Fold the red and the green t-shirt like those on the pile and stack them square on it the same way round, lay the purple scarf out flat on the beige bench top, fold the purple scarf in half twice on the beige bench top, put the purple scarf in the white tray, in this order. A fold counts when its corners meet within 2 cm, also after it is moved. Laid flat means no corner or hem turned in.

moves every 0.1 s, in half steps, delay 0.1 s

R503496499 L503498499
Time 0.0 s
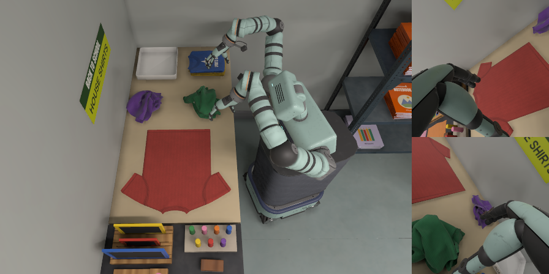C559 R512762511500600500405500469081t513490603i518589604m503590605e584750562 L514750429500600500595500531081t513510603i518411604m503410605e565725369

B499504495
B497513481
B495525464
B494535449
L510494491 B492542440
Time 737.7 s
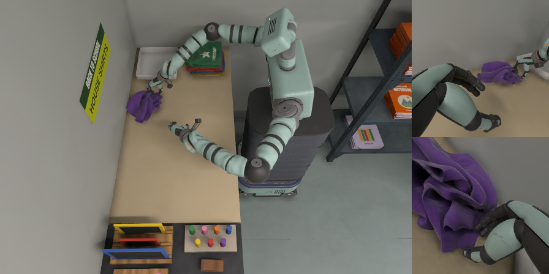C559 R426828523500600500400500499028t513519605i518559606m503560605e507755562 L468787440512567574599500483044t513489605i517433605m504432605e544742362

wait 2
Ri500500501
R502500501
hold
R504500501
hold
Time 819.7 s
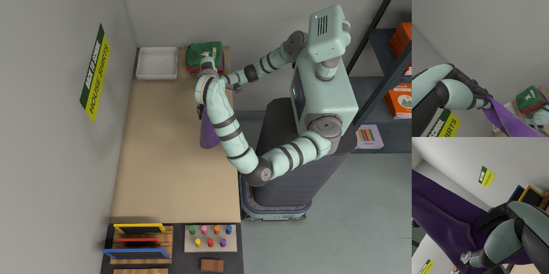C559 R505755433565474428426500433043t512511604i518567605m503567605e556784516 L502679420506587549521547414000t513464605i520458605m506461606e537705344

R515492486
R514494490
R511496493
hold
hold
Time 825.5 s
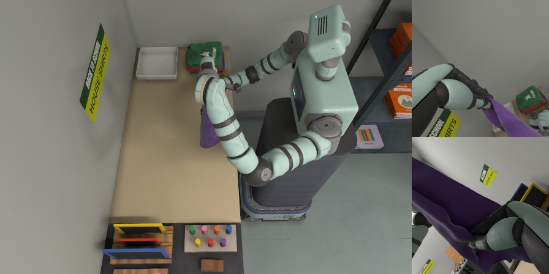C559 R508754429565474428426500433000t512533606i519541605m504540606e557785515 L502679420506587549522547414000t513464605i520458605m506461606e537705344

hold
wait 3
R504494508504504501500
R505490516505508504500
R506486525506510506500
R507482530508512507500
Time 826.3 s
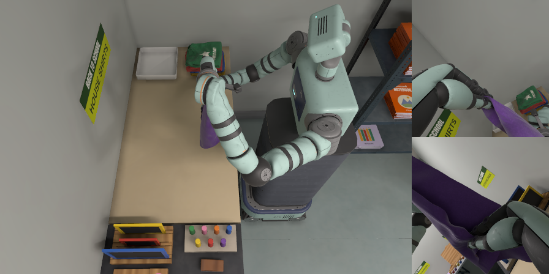C559 R509753431562478425423500436000t512533606i519541605m504540606e558785517 L502679420506587549521547414000t513464605i520458605m506461606e537705344

R507482530509512505500
R505482529509514505500
R503480528508516507500
R503478528508516507500
R503478528511516506500
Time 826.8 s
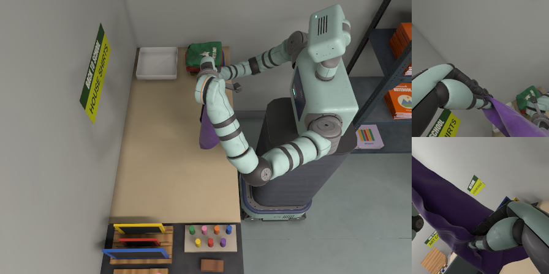C559 R509748439552488416415500447000t512533606i519541605m504540606e560783528 L502679421506587549521547414000t513464605i520458605m506461606e537705344

R502478526511514506500
R502482520507512504500
R502488513505508504500
R502492507
hold
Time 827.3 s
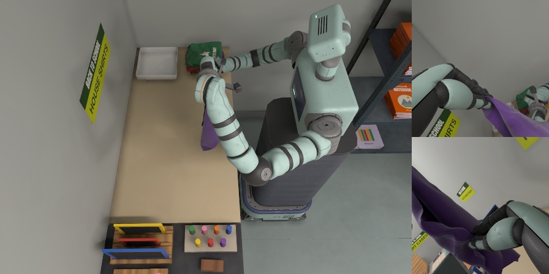C559 R508745445543497410410500457000t512533606i519541605m504540606e562779537 L502679421506587549521547414000t513464605i520458605m506461606e537705344

hold
hold
hold
hold
hold
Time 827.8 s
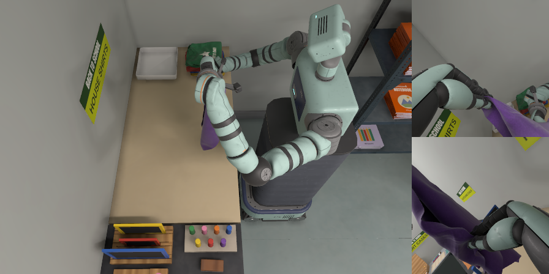C559 R508745445543497410410500457000t512533606i519541605m504540606e562778537 L502679421506587549521547414000t513464605i520458605m506461606e537705344

hold
hold
hold
R500494506505504504500 L499500496500494500500
R497492514510506508500 L497504490502490501500
R495490520513508511500 L496508486502486501500e513506475
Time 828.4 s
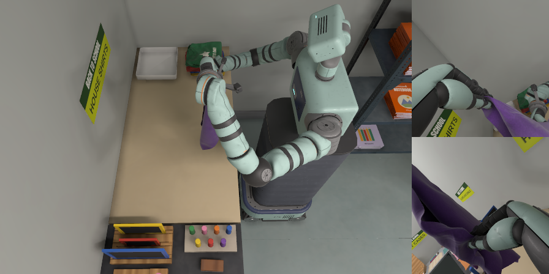C559 R508744446542500409409500458000t512533606i519541605m504540606e561778538 L501679420504587549524547415000t513464605i520458605m506461606e537705344

R493486521516510514500 L495510484502482501500
R493484521518510515500 L493510483501480503500
R492486523518510515500 L493510483501480503500
R492486523516512514500t503526489 L493510483502482501500
R491486520516512514500 L494512485502482501500
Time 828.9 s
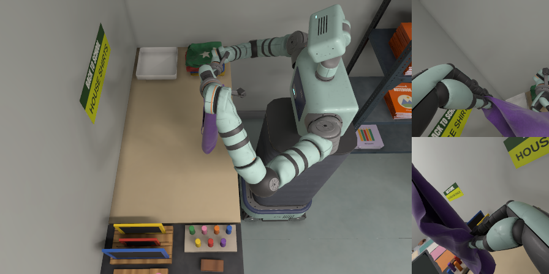C559 R505742451532519407406494467000t512533606i519541605m504540606e560770546 L499683415494586551537549421000t513464605i520458605m506461606e542708336

R492486518518510515500 L494512487500482500500
R492486518518510515500 L494514487500480500500
R492484518518510515500e494478511 L494514487502480501500
R492484516518510515500e492480510 L494514487501482503500
R490486516517512512500 L494514487501482503500
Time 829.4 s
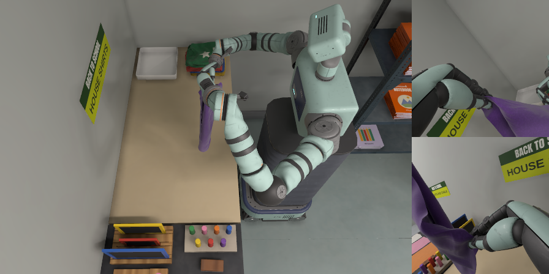C559 R502739457518539410404485475000t512533606i519541605m504539606e559763551 L496687412485585550551550430000t513464605i520458605m506461605e547710330

R489486515517512512500 L493514489502482501500
R489484513518512515500 L495514490502482501500
R491486514518512515500 L495516490501480503500
R491486514517510512500 L495518490501480503500
R489486513519510513500 L494518492501482503500
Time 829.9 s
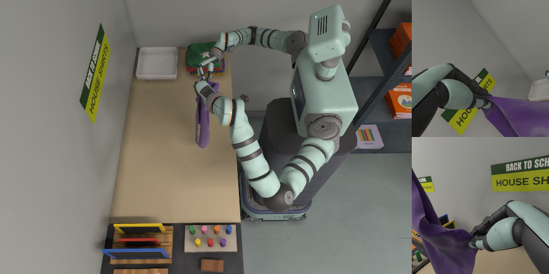C559 R497737461502555416404477482000t512533606i519541605m504539606e557756554 L493692409475584548562552441000t513464605i520458605m506461605e552711326

R488484511519512513500 L494518492500482500500
R488484511517512512500 L494520492500482500500
R490486511516512514500 L494520492501482503500
R490486511518512515500 L494518494501480503500
R490484511519512513500 L494518494501480503500t502475489
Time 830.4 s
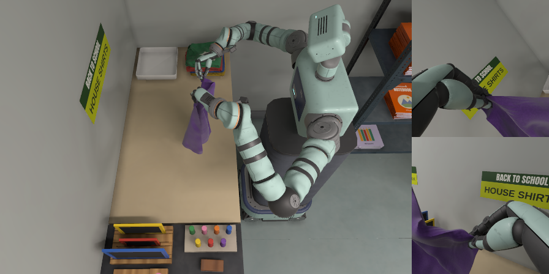C559 R493734465486567427406468488000t512533606i519541605m504539606e554749555 L490698406465583543570554453000t513464606i520458605m506461605e556711322

R489482513519512513500 L493518496501482503500
R489484513519512513500 L493520496499482502500
R490484511518514510500 L493520496499480502500
R490480511518514510500 L492520497499478502500
R490480511518514510500 L492520497499478502500
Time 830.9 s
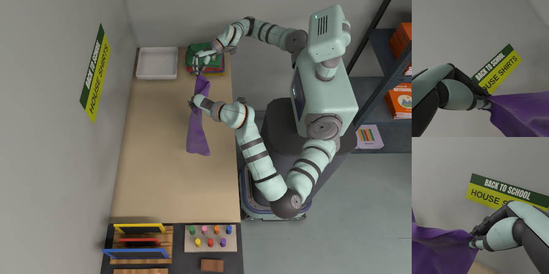C559 R489730468470576443409459493000t512533606i519541605m504539606e550743555 L487705404456582536577555467000t514464606i520458605m506462605e557712321

R490480511518514510500 L492520497499480502500
R488480511518514510500 L492522497499480502500
R488480511518514508500 L492520497499480502500
R490480511520514509500 L492520497497480501500
R490478511520514511500 L490522499497478501500
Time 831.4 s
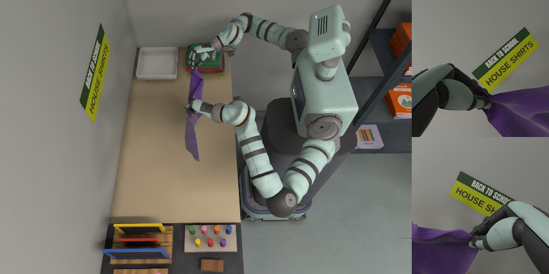C559 R484726472456581462413452497000t512533606i519541605m504539606e546736553 L484711403449582527581556482000t514464606i520458605m506462605e554714323

R490478511518514510500 L492522499499478502500
R488476511518514510500 L492522499499480502500
R488478511518514510500 L491522501499480502500
R493482508514512509500 L494518500499484502500
R496486505509508505500 L497510501500490500500
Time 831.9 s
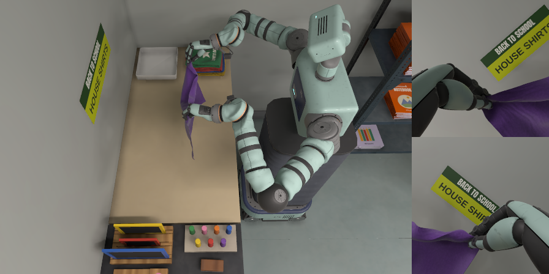C559 R480721476445582482417444499000t512533606i519541605m504539606e542730550 L481718403443581516582558498000t514464606i520458606m506462605e549716327

L500504500
R502496501 L502498501498498499500
hold
hold
hold
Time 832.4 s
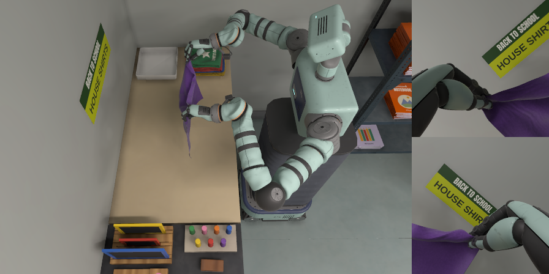C559 R480719476443581486418443500000t512533606i519541605m504539606e541729549 L480719403443581513582557500000t514464606i520458606m506462605e547717329

hold
hold
hold
hold
hold
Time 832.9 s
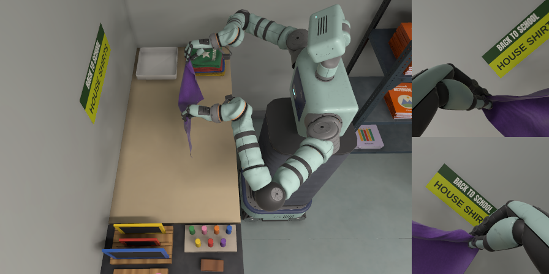C559 R480720476443581486418443500000t512533606i519541605m504539606e541729549 L480719403443581513582557500000t514464606i520458606m506462605e547717329

hold
hold
hold
hold
hold
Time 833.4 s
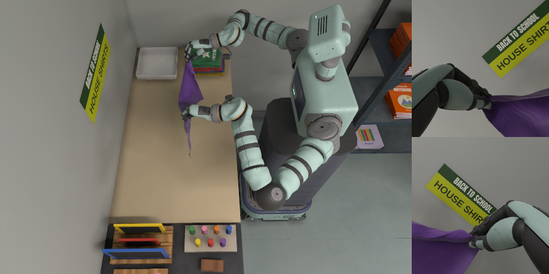C559 R480720476443581486418443500000t512533606i519541605m504539606e541729549 L480719403443581513582557500000t514464606i520458606m506462605e547717329

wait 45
R504498501501500496500 L504498499499500496500
R506498502503500491500 L504500499499500489500
R506498502503502484500 L505500498499498485500
R506498502502502482500 L505498498498498482500
R506498500503500480500 L507498498498500480500
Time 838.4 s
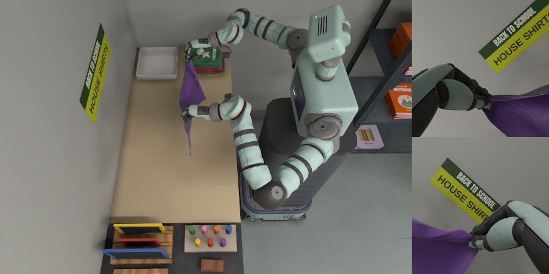C559 R480720477451586488413450500000t512533606i519541605m504539606e540726548 L481720402451586512587550500000t514464606i520458606m506462605e547715329

R506498502503500480500 L507500498497500478500
R506498502503502480500 L505500498496498480500
R506500502503502480500 L504500499498498480500
R506500502503500480500 L504498499498498480500
R507498504503500480500 L507498498496498480500
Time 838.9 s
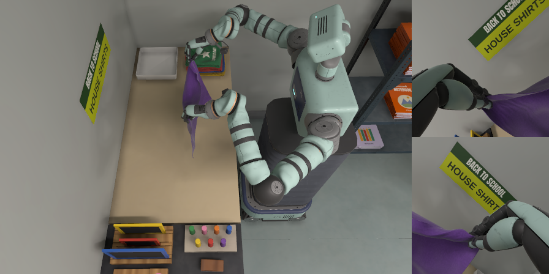C559 R482721477468594490405468499000t512534606i519541605m504539606e539720546 L482721402468594510595532500000t514464605i520458606m506462605e546711331

R508498503503502480500 L507500498496500480500
R506498502504502482500 L505500498498500480500
R504498501503500486500 L505498498499498485500
R504500501502500488500 L504498499499498491500
L504498501498500495500
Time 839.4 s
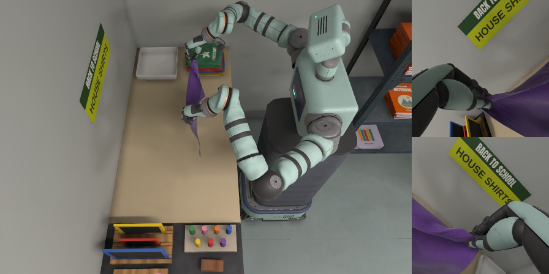C559 R483722478484599493401484499000t512534606i519541605m504539606e538715544 L483722401484598508599516501000t514463605i520458606m506462605e544707334

hold
L503496499500500500500
hold
hold
B498500500
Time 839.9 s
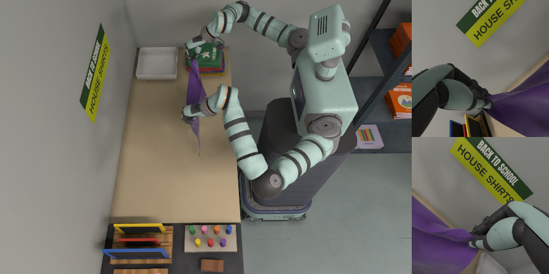C559 R483722478486599493401486499000t512534606i519541605m504539606e537714544 L483722401486599507599514500000t514463605i520458606m506462605e544706334

B490500500
B478501499
B465501499
B455501499
B446501499
